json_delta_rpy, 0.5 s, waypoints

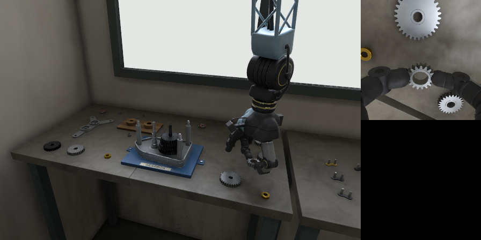R 687 22 44, 1 2 -100, 39 92 2, 27, tips 0 -27 158, 30 99 175, 0 24 160, -30 98 175. Camera 147 -300 463, 57 70 -43, 78 -63 1

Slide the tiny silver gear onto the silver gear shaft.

{"arm": {"position": {"x": -51.7, "y": 86.4, "z": 73.3}, "rotation": {"roll": 0.0, "pitch": 0.4, "yaw": -11.9}, "grip": 0.08, "thumb": {"thumb_x": 0.0, "thumb_y": 6.1, "thumb_z": -2.3}, "index": {"index_x": 0.0, "index_y": 0.2, "index_z": -0.1}, "middle": {"middle_x": 0.0, "middle_y": -8.8, "middle_z": -3.7}, "ring": {"ring_x": 0.0, "ring_y": -0.8, "ring_z": 0.4}}}
